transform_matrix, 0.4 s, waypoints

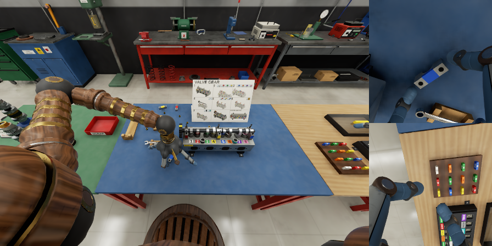R 501 -795 258, 0 0 -100, 74 -67 0, 39, tips 0 -29 179, 145 0 158, 0 29 178, -140 0 163. L 427 146 27, 0 0 -100, -98 19 0, 79, tips 0 50 179, 144 0 160, 0 -49 179, -143 0 160. Base. Head 10 48. Camera 112 11 696, 65 12 -75, 18 -98 0
right matrix: 0.669 0.743 0.000 0.501 0.743 -0.669 0.000 -0.795 0.000 0.000 -1.000 0.258; gripper: 0.039; thumb: 0.000 -0.029 0.179; index: 0.145 0.000 0.158; middle: 0.000 0.029 0.178; ring: -0.140 0.000 0.163
left matrix: -0.191 -0.982 0.002 0.427 -0.982 0.191 -0.003 0.146 0.002 -0.002 -1.000 0.027; gripper: 0.079; thumb: 0.000 0.050 0.179; index: 0.144 0.000 0.160; middle: 0.000 -0.049 0.179; ring: -0.143 0.000 0.160
base: 0.000 0.000 0.000
head: 0.176 0.841

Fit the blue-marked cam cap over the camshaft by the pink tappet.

right matrix: 0.663 0.748 0.000 0.501 0.748 -0.663 0.003 -0.795 0.002 -0.002 -1.000 0.258; ring: -0.146 0.000 0.157
left matrix: -0.192 -0.981 0.005 0.427 -0.981 0.192 -0.003 0.146 0.002 -0.006 -1.000 0.027; gripper: 0.067; thumb: 0.000 0.043 0.178; index: 0.146 0.000 0.158; middle: 0.000 -0.042 0.179; ring: -0.146 0.000 0.157
base: 0.000 0.000 -0.001
